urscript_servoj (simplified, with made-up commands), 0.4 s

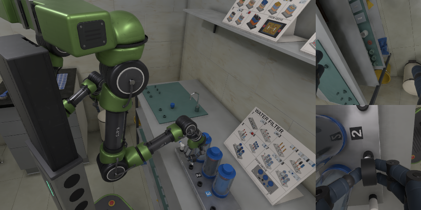R joints 19 -17 125 -8 -70 -167, 390 -344 115, -1 1 -100, -85 52 1, 12, tips 0 -14 144, 12 15 146, -12 15 146. L joints 6 -32 144 -23 -109 -63, 301 255 166, 41 -17 -90, -51 78 -37, 126, tips 0 75 145, 12 -74 147, -12 -74 147. Torso joints 758. Base. Camera -242 -645 883, 62 55 -56, 68 -73 4
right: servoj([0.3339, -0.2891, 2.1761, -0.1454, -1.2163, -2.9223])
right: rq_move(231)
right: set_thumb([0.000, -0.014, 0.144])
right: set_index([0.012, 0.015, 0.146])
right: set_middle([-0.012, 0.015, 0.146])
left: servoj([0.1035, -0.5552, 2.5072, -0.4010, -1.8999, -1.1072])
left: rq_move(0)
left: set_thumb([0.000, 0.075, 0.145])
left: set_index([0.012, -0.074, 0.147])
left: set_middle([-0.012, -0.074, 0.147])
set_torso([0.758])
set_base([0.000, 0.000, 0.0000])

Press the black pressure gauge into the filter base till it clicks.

right: servoj([0.3352, -0.2910, 2.1705, -0.1443, -1.2112, -2.9223])
right: rq_move(255)
right: set_thumb([0.000, 0.004, 0.136])
right: set_index([0.012, -0.002, 0.139])
right: set_middle([-0.012, -0.002, 0.139])
set_base([0.000, 0.000, -0.0001])
